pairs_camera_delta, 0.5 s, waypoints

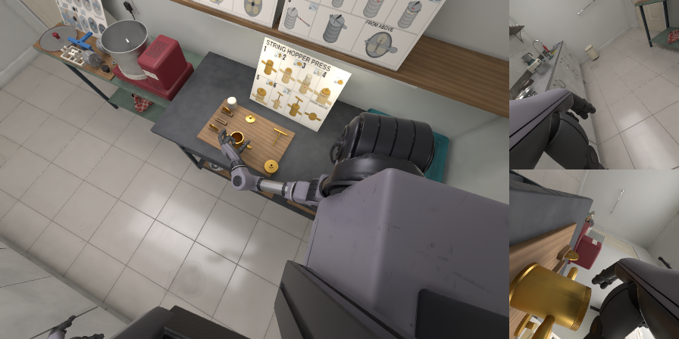R -85 -147 860, 32 -84 44, -93 -37 -2, 96, tips 15 -12 123, 26 102 126, 5 106 126, -11 40 66, -27 38 59. L -552 520 608, 0 31 95, 94 33 -11, 96, tips 15 12 123, 26 -105 124, 5 -106 125, -16 -106 122, -40 -102 103. Base. Camera 892, 0 -31 -95

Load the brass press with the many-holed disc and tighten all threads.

R: position x=-7 y=-62 z=-9 rotation rx=-15.5 ry=-7.5 rz=+7.1 grip=-27 thumb thumb_x=+0 thumb_y=+18 thumb_z=+1 index index_x=-1 index_y=-12 index_z=+0 middle middle_x=+0 middle_y=-18 middle_z=+0 ring ring_x=+0 ring_y=+0 ring_z=+0 little little_x=+0 little_y=+0 little_z=+0 | base forward=+0 left=+0 turn_left=+0.0
